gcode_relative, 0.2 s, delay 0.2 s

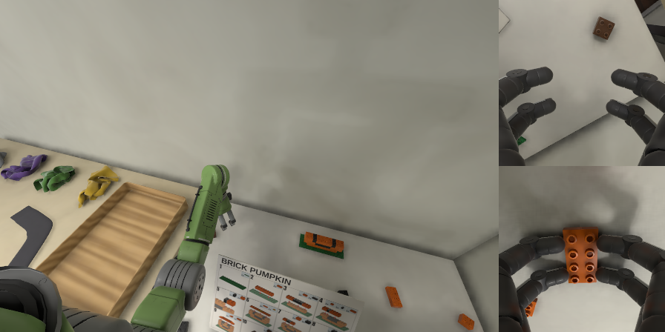R 132 -544 739, 0 0 -100, -96 -29 0, 28, tips 18 -23 131, 18 21 131, -18 22 131, -18 -22 131. L 540 178 901, 0 0 -100, 77 64 0, 55, tips 18 35 135, 18 -36 135, -18 -35 135, -18 35 135. Base. Camera 114 9 1622, 72 9 -69, 13 -99 0

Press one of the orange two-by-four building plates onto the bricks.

T1 G91 G1 X0.0 Y0.0 Z0.0 A0.0 B0.0 C0.0 S11.1
T1 M100 (thumb) 0.0 9.6 -4.1
T1 M100 (index) 0.0 -13.7 -7.5
T1 M100 (middle) 0.0 -13.9 -7.3
T1 M100 (ring) 0.0 13.6 -7.3
T2 G91 G1 X0.0 Y0.0 Z0.0 A0.0 B0.0 C0.0 S54.9
